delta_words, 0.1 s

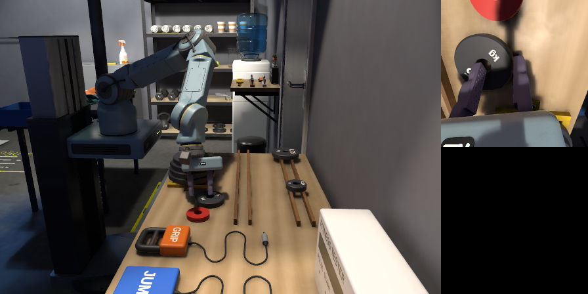R -72 392 830, 6 93 -37, -99 0 -14, 37. Base. Camera 424, 0 31 95, 100 1 0

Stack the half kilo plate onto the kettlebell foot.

R down 7 away 1 tipaway 0
